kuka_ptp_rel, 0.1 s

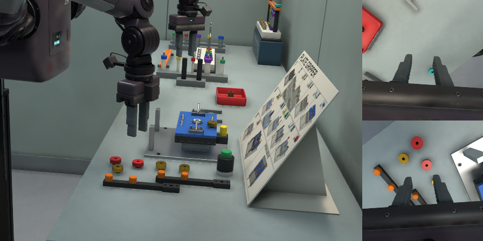R joints 137 51 -135 123 -70 20 -5, 408 -239 102, 1 0 -100, 35 94 0, 36. L joints 145 54 -133 110 -84 28 88, 440 303 182, 0 0 -100, -74 -67 0, 36. Torso joints 678. Base. Camera 653 -1411 525, -12 94 -32, 99 14 6

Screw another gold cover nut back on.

R: PTP_REL {A1 -1.37, A2 3.54, A3 -0.62, A4 1.42, A5 -0.65, A6 -3.25, A7 -8.61}
